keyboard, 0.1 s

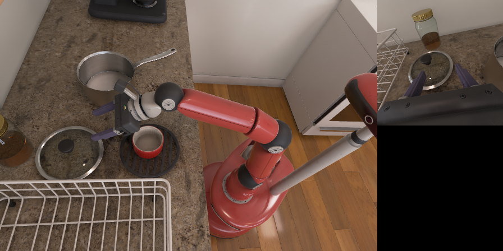R -175 567 345, -86 48 -15, -17 1 99, 72. Camera 1556, 12 83 54, 99 -15 0

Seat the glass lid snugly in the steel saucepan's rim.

> a5 s10 q1 x8
